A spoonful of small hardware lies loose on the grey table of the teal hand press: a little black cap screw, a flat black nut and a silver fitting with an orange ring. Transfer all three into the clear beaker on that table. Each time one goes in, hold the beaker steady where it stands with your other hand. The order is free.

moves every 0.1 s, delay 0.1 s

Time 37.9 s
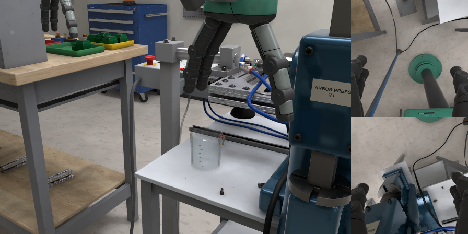C520 R520533355500600500438500579126t500425646i512574647m488574647e481439310 L433525464500600500562500421126t500575645i512426647m488426647e391432422

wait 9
L501501500t500499500i500501500m500501500
R500498501t500506500i500494500m500494500 L505505499501500498500t500494500i500506500m500506500
R500497503500500499500t500512500i500489500m500489500 L509509498501501496500t500488500i500512500m500512500
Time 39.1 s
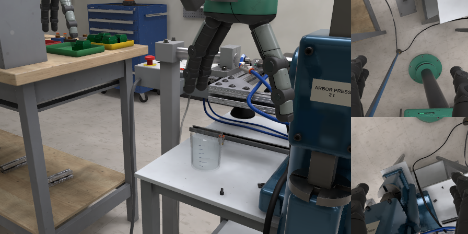C520 R520533355500600500438500579126t500425646i512573647m488573647e481439310 L433525464500600500562500421126t500574646i512427647m488427647e391432422

R500502506499501498500t500511500i500489500m500489500 L513513498502502493500t500494502i500505501m500505501
R500508509499501498500t500509499i500490499m500490499 L517517497504502490500t500501500i500500499m500500499
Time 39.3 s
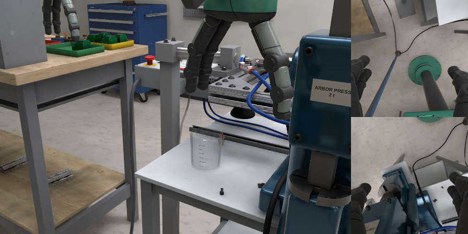C520 R520532355501600500438501579114t500434646i512565647m488565647e481439311 L435527463504600501561499421115t500567646i512435647m488435647e391433422

R500513510499500498500t500507500i500489500m500489500 L522523494506502487500t500500499i500503499m500503499
R500516512t500506500i500489500m500489500 L529529493508502485500i500504500m500504500
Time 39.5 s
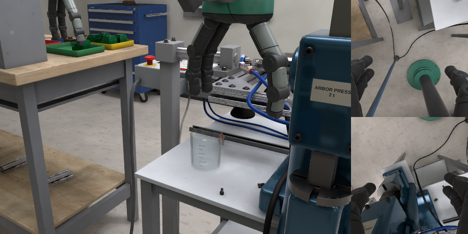C520 R520534357502600499439502579103t500439646i512559647m488559647e481439314 L439531463511599505560497420117t500568647i512434647m488434647e390434420

R501519514499499499500t500506500i500488500m500488500 L534535492508503483500t500496499i500503500m500503500
R501520517499499499500t500506500i500489498m500489498 L538538490509503482500t500496501i500504501m500504501
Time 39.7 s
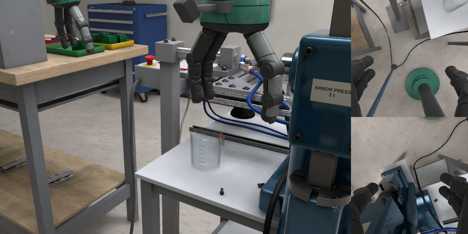C520 R520538360503600498439503579092t500443646i512552647m488552647e482441318 L446537462522597510558496419112t500566646i512437647m488437647e390437419

R501521519499497499500t500507499i500489493m500489493 L540541489510503481500t500487503i500511502m500511502
R502522521499496499500t500508499i500488487m500488487 L540541488510503481500t500500501i500501500m500501500
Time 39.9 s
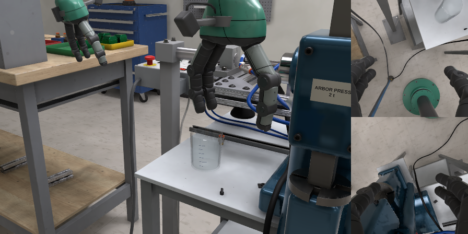C520 R520542364504600497438505578081t500446646i512545646m488545646e483443323 L455545460534593516555494417107t500563646i512439647m488439647e393442419

R503523523499495500500t500509498i500488486m500488486 L539541489510503481500t500494500i500504500m500504500
R503524525500495501500t500509495i500489491m500489491 L538542490511503482500t500505498i500494499m500494499
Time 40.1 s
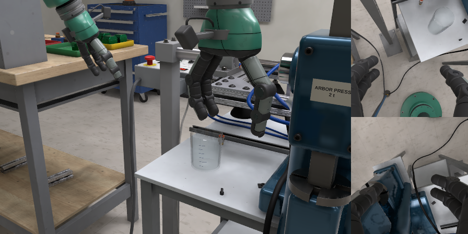C520 R520547368504600496435506576068t500451645i512536637m488536637e485446329 L463553458545587521553493415100t500560647i512443648m488443648e396449421

R503523526500495501500t500509492i500489496m500489496 L539542490511503482500
R504523525500494501500t500510488i500490499m500490499 L539542490511502482500
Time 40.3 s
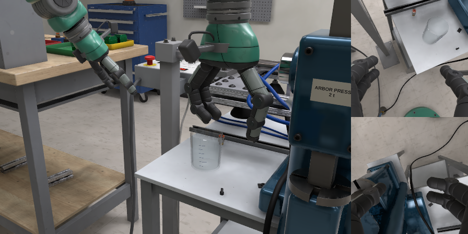C520 R521552373503600496433505574055t500458642i512530632m488530632e487450334 L472562457556579527550494414102t500560646i512441647m488441647e400458423

R504524525500494501500t500511489i500494499m500494499 L538543490511502481500e531559514
R504523524500494501500t500509492i500494499m500494499 L537542490512502481500e534564511
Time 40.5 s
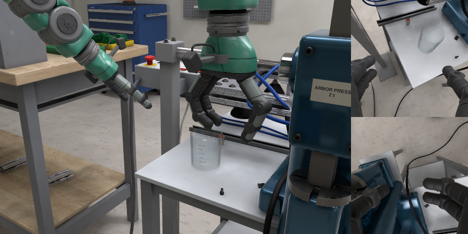C520 R522557379502600496429505570042t500464635i512524631m488524631e489454340 L480570456565569532548495413107t500563646i512438647m488438647e407470426

R503523524500494501500t500507497i500495500m500495500 L537540491511502482500
R503523523500494501500t500506499i500496500m500496500 L535538492511501483500
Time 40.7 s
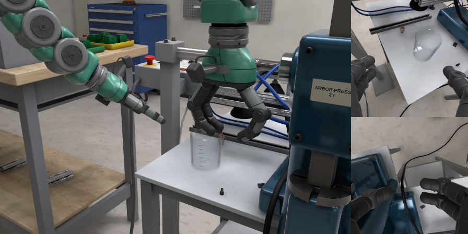C520 R522561384501600495426504567034t500470630i512521631m488521631e490458346 L488578454573558536546496411108t500563646i512438647m488438647e414483428

R504523523500494501500t500505500 L531536492511501483500
R504524524500493502500t500507500 L527533491510501483500
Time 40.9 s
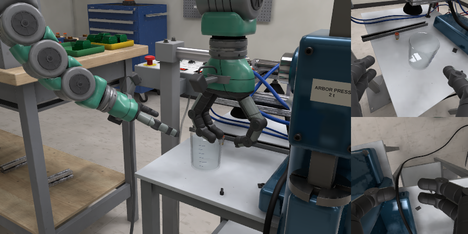C520 R523566389501600495423504564028t500474629i512519631m488519631e491462351 L496585453579547539545498411108t500563646i512438647m488438647e421496429

R504525524500493502500 L521524493508501485500
R503524524501494501500t500502500 L516517495507501488500
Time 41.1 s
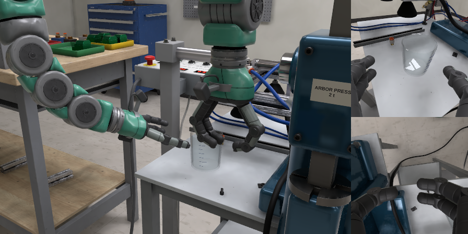C520 R523571394499600495420502560024t500477629i512518631m488518631e492468357 L501591451584535541544499410108t500563646i512438647m488438647e427508428

R503524524501494500500t500501499i500498499m500498499 L512512497505501491500
R503524523501493500500t500501500i500499500m500499500 L510509499503500494500
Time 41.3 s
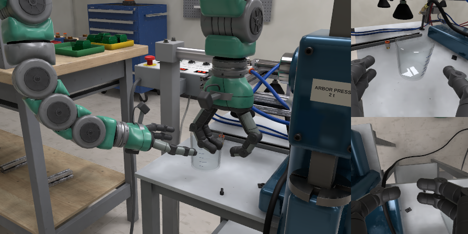C520 R524576399498600495418501557022t500479629i512518631m488518631e492472363 L504593451587527542544500410108t500563646i512438647m488438647e430515428

R502524524501493500500t500501500 L506505500
R503524524501494500500t500502500i500501500m500501500 L502502500
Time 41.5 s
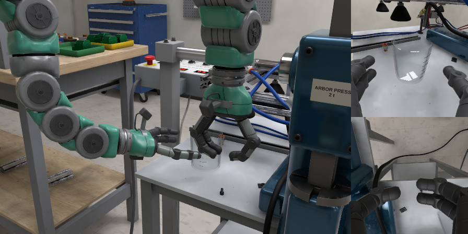C520 R525582404498600495415501552021t500479629i512517630m488517630e492477368 L506595451587523543544500410108t500563646i512438647m488438647e431518427

R503522524502494500500i500501500m500501500
R502522523502493500500t500501500
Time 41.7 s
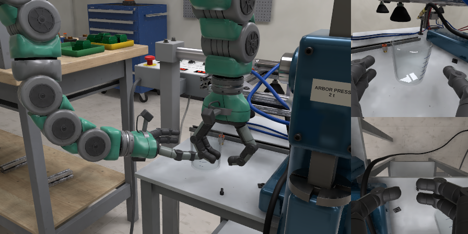C520 R525586409498600496413500549020t500480629i512517630m488517630e492482374 L506595451587523543544500410108t500563646i512438647m488438647e431518427

R503519522502493499500
R504516520502493498500
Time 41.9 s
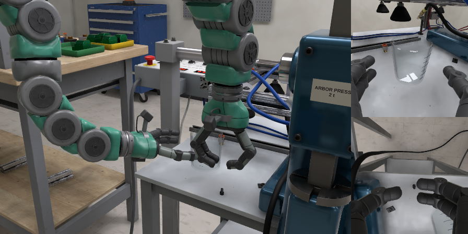C520 R525591414498600497410499544020t500481629i512518630m488518630e491487378 L506595451587523543544500410108t500563646i512438647m488438647e431518427

R503517515502494498500
R503517510502495499500
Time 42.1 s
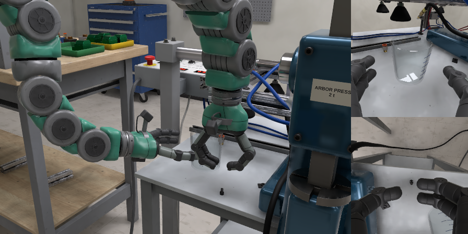C520 R526595418499600498408500539020t500481629i512518630m488518630e491490381 L506595451587523543544500410108t500563646i512438647m488438647e431518427

R503514506502497499500
R502513503
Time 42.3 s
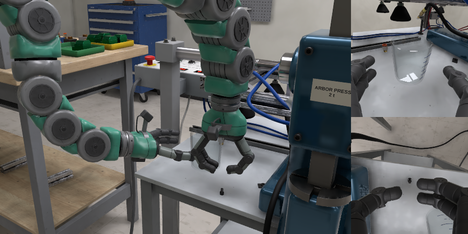C520 R527598419499600499407500537020t500481629i512518630m488518630e491493382 L506595451587523543544500410108t500563646i512438647m488438647e431518427

R501511501
R500509500
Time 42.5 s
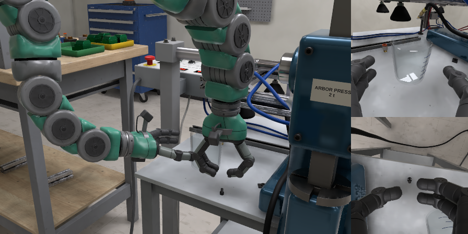C520 R527601420500600500407500536020t500481629i512518630m488518630e491494383 L506595451587523543544500410108t500563646i512438647m488438647e431518427

hold
hold
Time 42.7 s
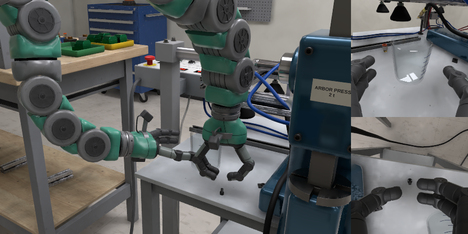C520 R527602420500600500407500536020t500481629i512518630m488518630e492495383 L506595451587523543544500410108t500563646i512438647m488438647e431518427

hold
R500504500 L505502502
